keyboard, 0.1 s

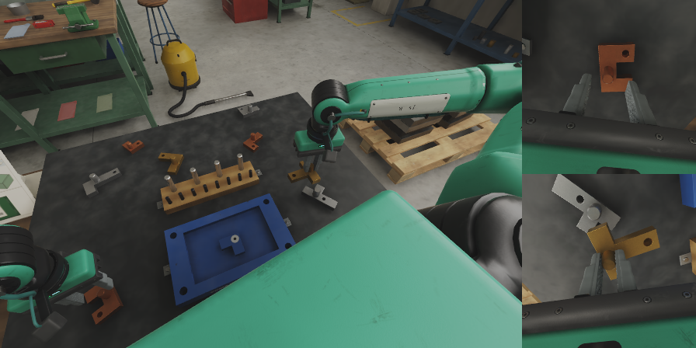R 141 482 397, 0 100 1, -98 0 -18, 17. L -343 505 85, 0 100 0, -86 0 -51, 45. Base. Camera 573, 0 79 61, 100 0 0

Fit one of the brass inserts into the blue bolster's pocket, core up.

R> a22 r2 s12 q7 x17
